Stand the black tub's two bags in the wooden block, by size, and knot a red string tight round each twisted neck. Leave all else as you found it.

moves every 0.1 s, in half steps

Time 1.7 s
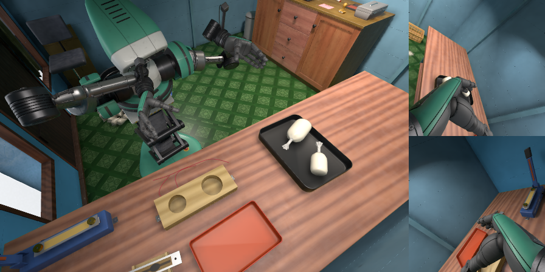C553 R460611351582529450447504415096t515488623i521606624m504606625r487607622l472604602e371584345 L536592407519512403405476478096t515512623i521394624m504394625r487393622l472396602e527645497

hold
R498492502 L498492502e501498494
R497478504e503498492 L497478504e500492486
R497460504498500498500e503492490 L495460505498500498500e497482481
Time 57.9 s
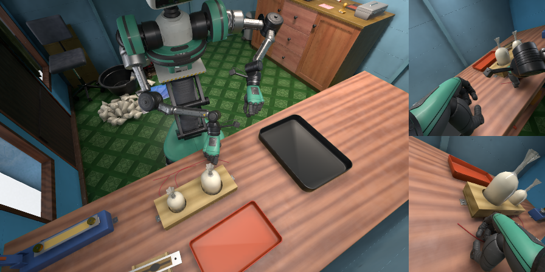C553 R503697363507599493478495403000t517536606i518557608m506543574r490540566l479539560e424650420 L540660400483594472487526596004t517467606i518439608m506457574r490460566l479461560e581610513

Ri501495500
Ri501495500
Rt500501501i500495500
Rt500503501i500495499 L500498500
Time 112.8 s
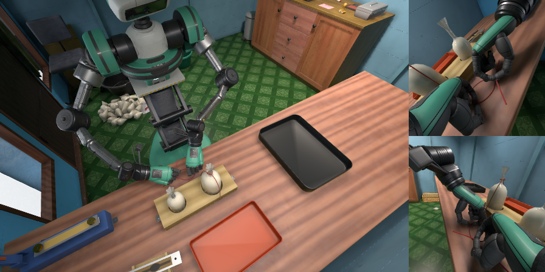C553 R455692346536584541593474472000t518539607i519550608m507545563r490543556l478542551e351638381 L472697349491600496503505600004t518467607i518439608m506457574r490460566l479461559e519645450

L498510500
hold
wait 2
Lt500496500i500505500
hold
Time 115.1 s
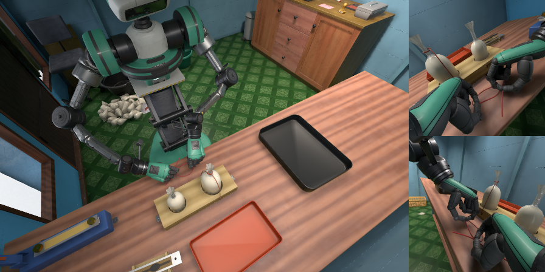C553 R454692348549582530584466458000t518539607i519550608m507545563r490543556l478542551e343638386 L470689353474595484471509595000t518461607i520450608m506457568r491460560l479461554e519651459

R493502517492538487500 L494476529491450531500m500500497r500499497l500499498
R498502514492542489500 L492482523492460527500m500500497l500499498
R502500512492542489500e480456483 L494490515495476518500m500499498
R503498507493540491500e495452469 L495496507497490510500m500499498r499499499l500499499
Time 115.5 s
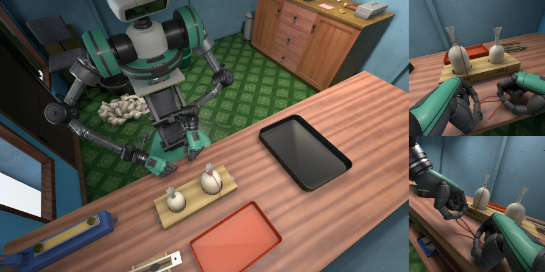C553 R455692351562578510565456438000t518539607i519550608m507545563r490543556l478542551e336634388 L469685358463588469443506582000t518461607i520450608m506456564r491459557l479460552e516657467

R500500502495540495500 L497498504497498506500m500499499
R503502505493546495500 L495500505497498506500m500499499r499499499l500499499
R505502507491556493500 L495500507497498506500r500499499
R507502509491566493500 L495498507497500506500r500498499
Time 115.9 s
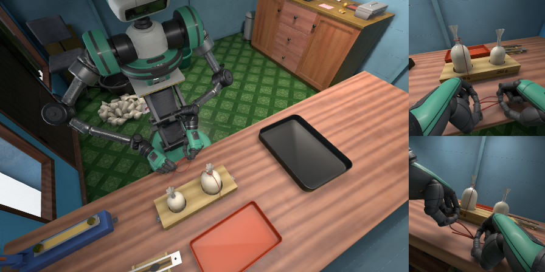C553 R455692351565575484539450423000t518539607i519550608m507545563r490543556l478542551e338633386 L468685359460585466442505581000t518461607i520450608m506455563r490458556l478458551e515658469

R509502509491570493500 L495498505497500506500
R513500510491568493500 L495502505497500508500
R511500508491562493500 L495506507497500508500
R509500505491550493500 L495508507
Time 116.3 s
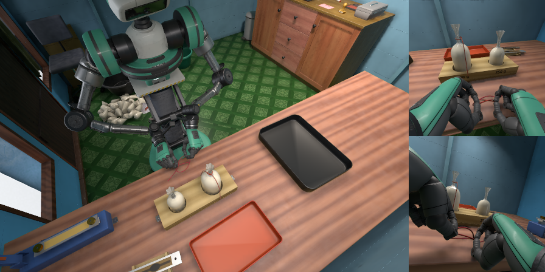C553 R456692351553570452497445417000t518539607i519550608m507545563r490543556l478542551e350648391 L467685360456583465441503581000t518461607i520450608m506455563r490457556l478458551e515659472

R506500503495532495500 L493510507498500502500
R504498501496516497500 L493510505
R502498500498506500500
hold
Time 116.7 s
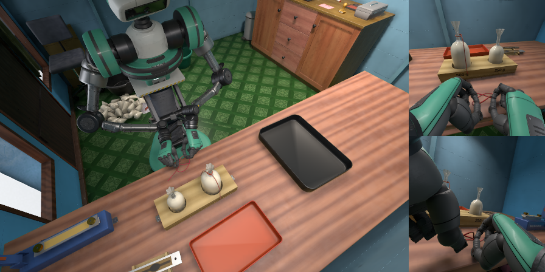C553 R457692352546567442483443420000t518539607i519550608m507545563r490543556l478542551e356654394 L465687361455582464441504581000t518461607i520450608m506455563r490457556l478458551e514660473

R500500500
Re501496494
hold
hold
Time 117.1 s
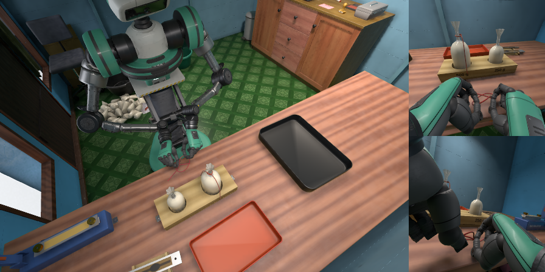C553 R457692352546567442483443420000t518539607i519550608m507545563r490543556l478542551e357654393 L466687361455582464441504581000t518461607i520450608m506455563r490457556l478458551e514660473

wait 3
Lt500495496i500504496m500501503r500501502l500501501
Lt500501499i499496499m500502507r500501504l501502506
Lt500505500i499491500m500501507r500503507l501502505
Lt500507501i499490501r500502507l501501507
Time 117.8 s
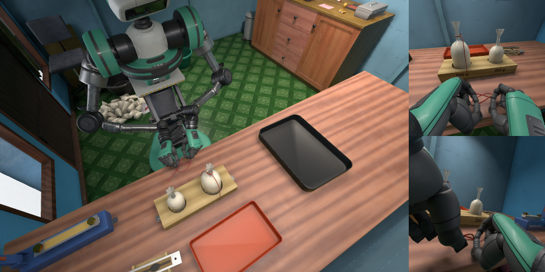C553 R457692352546567442483443420000t518539607i519550608m507545563r490543556l478542551e357654393 L466687361455582464441504581000t518462606i519445607m506457569r490459560l479460555e514660473

Lt500505501i499494501m500500502r500501505
Lm500500502r500500502l500500502
Lm500500502r500500502l500500501
Lm500500502r500500501
Lm500500502
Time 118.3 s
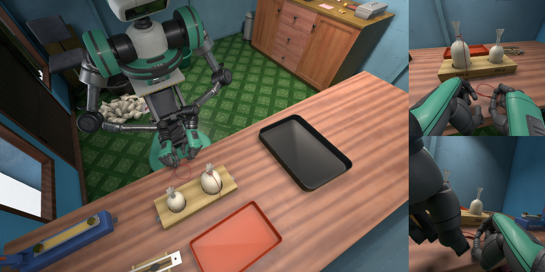C553 R457692352546567442483443420000t518539607i519550608m507545563r490543556l478542551e357654393 L466687361455582464441504581004t517467607i518439608m506457572r490460566l479461560e514660473

Lm500500502
L504494499502502498500
L509488497505508495500
L517482492508518489500
L524482489511530481500e542460464
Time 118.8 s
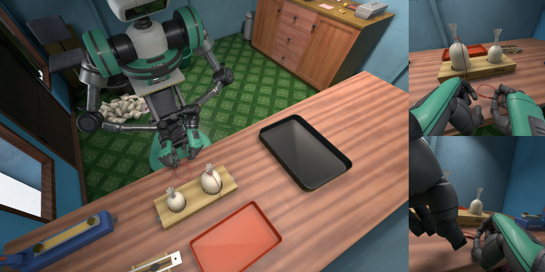C553 R457692352546567442483443420000t518539607i519550608m507545563r490543556l478542551e357654393 L467685361457585469447504585004t517467607i518439608m506457574r490460566l479461560e517657471

L529486482516540476500e546448452
L527494480518548472500e539446445
L525498480518548472500
L521500481516544476500
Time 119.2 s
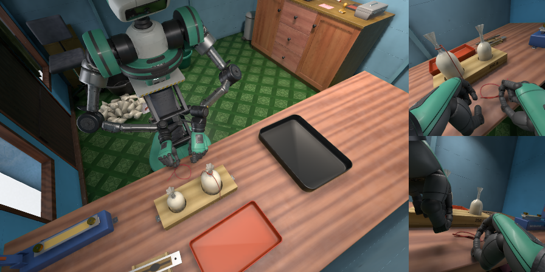C553 R457692352546567442483443420000t518539607i519550608m507545563r490543556l478542551e357654393 L473684358468594492476500597004t517467607i518439608m506457574r490460566l479461560e525647460

L514498486511534483500
L509498491508522489500
L505498497505510495500
L502498498503504496500
